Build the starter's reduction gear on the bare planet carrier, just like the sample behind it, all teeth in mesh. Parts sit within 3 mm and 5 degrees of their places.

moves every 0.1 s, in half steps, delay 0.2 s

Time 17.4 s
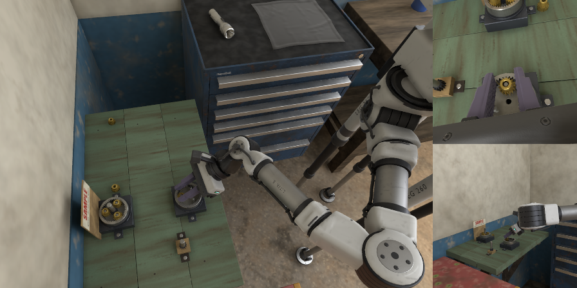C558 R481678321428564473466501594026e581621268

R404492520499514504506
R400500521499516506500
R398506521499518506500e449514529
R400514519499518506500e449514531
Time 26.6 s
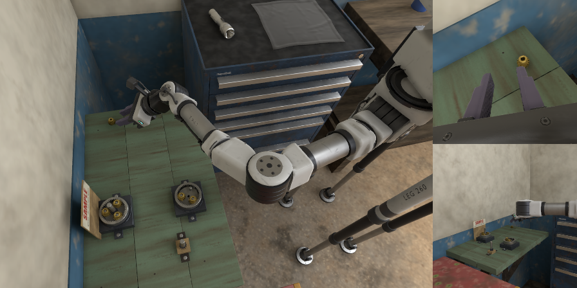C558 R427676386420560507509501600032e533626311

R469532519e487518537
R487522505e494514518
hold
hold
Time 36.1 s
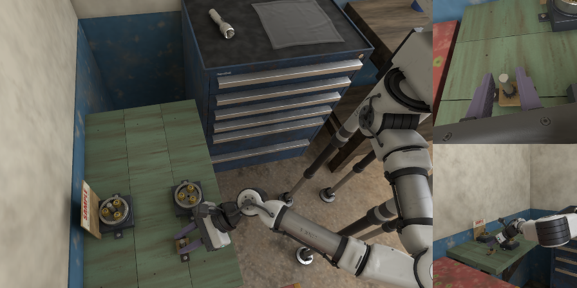C558 R484683287424558469462500593029e606628263

R500500500500500500471
hold
hold
hold
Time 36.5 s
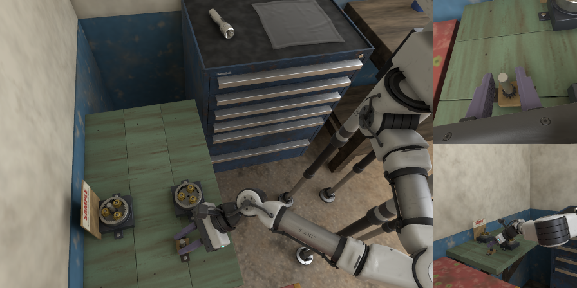C558 R484683287424558469462500593029e606627263

hold
hold
hold
hold
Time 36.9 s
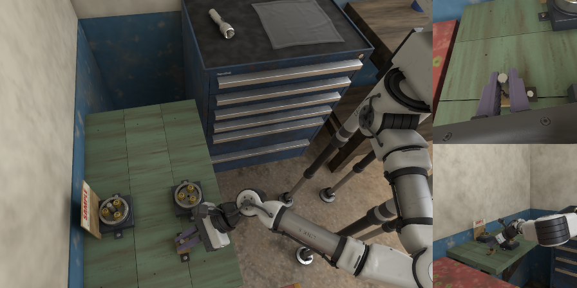C558 R484683287424558469462500593011e606627263

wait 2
R500488500
R501474504
R502458520
R502448540
R502446567e470468502
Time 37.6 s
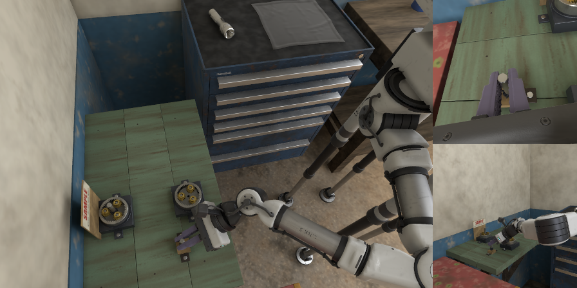C558 R484681287424558469462500593011e606626263

R504452585e451472508
R504460597e439480511
R505472599e432492514
R503488591e432498514
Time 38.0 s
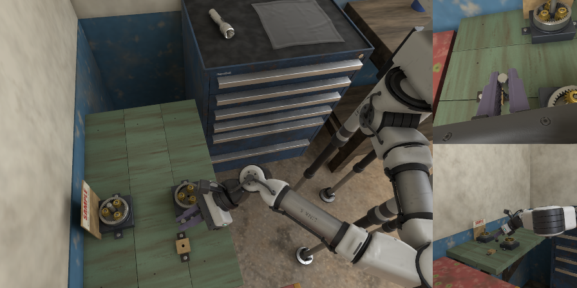C558 R485670299424557469463500593011e600620263

R504508577
R502524551
R501530526
R500520508
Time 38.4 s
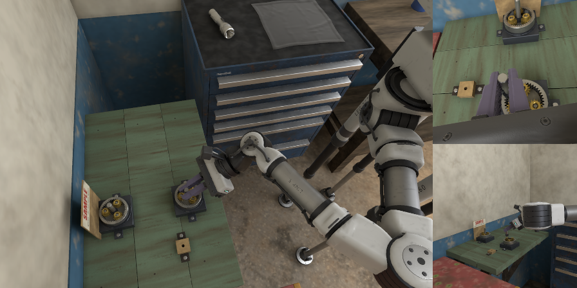C558 R486667318424557469462500593011e587619266

R500508502
hold
hold
hold
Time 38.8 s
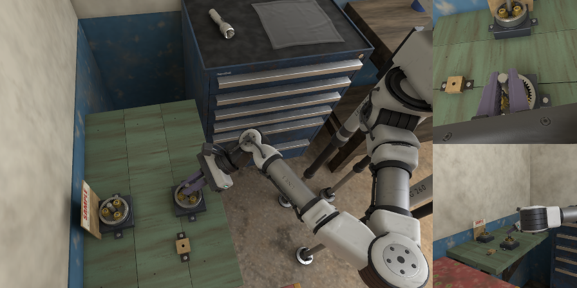C558 R486672321424557469462500593011e583623267

R500500500500502500500
R500502500500504498500
R500506498
R500510498
R500512500
R500510500
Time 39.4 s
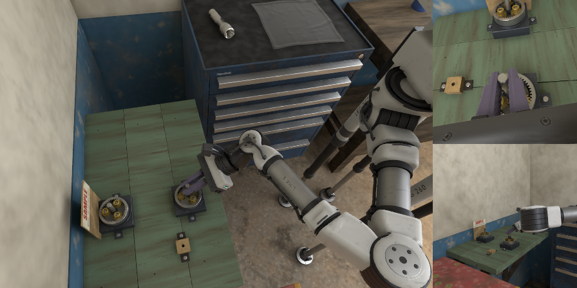C558 R486672321424558470464501593011e584623267

R500510500
R500510500
R500510500
R500510500
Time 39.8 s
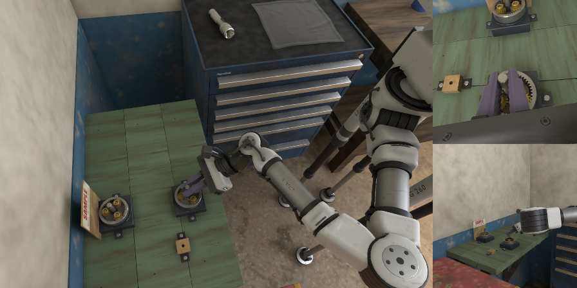C558 R486675321424558470464501593011e584624267

R500512500
R500512500
hold
hold
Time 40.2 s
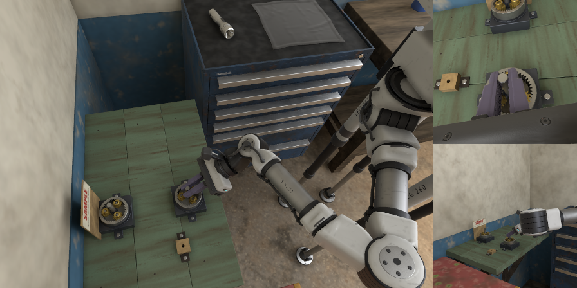C558 R486677321424558470464501593011e584626267

R500502500502500500511
hold
R500502500500500500500
R500500500
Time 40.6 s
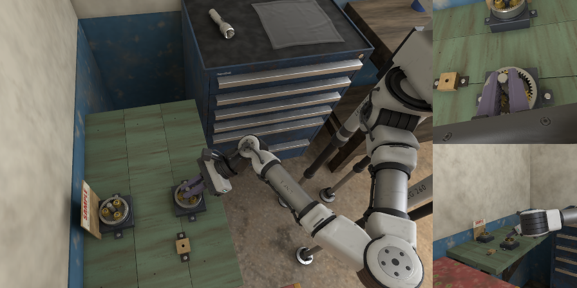C558 R486678321424558471464500593012e584626267

hold
hold
R507486503
R515468505500500500536e507476496
R524444509
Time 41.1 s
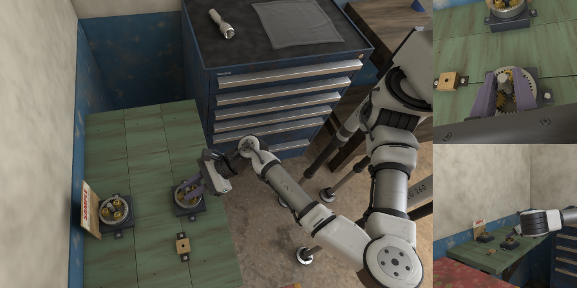C558 R486678321424558471464500593022e584627267

R529428510500500500540
R531420512500500500540e520448496
R531424510500500500531e520450498
R522440510e513460501
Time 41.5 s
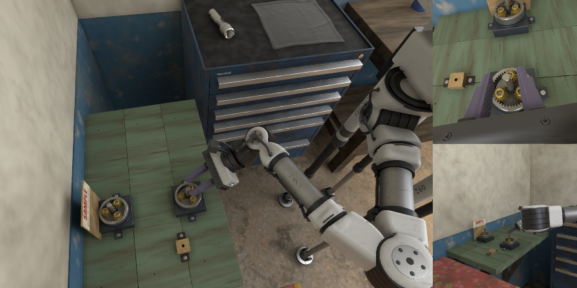C558 R490668323424558471464500593039e586621267

R513458505
R507480503
hold
R500500500
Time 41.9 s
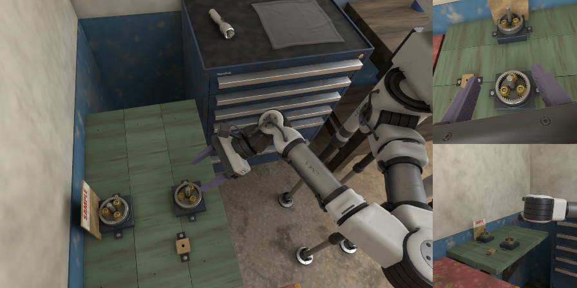C558 R495656324424558471464500593070e589612266

hold
hold
hold
hold
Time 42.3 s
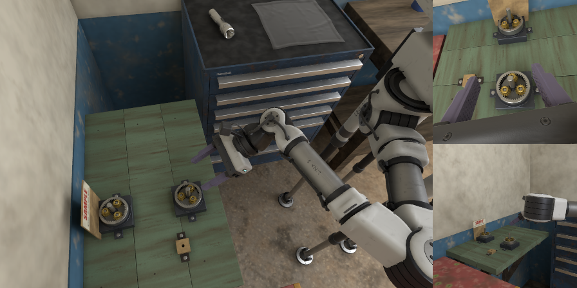C558 R495654325424558471464500593070e590612266

hold
hold
hold
hold
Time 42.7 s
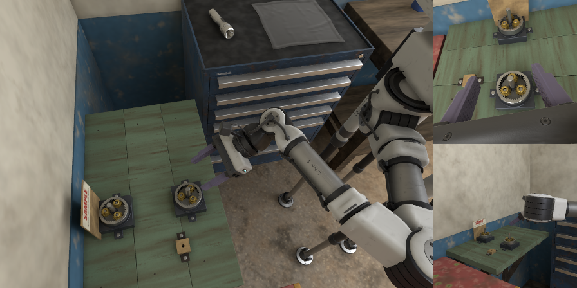C558 R495654325424558471464500593070e590612266

done
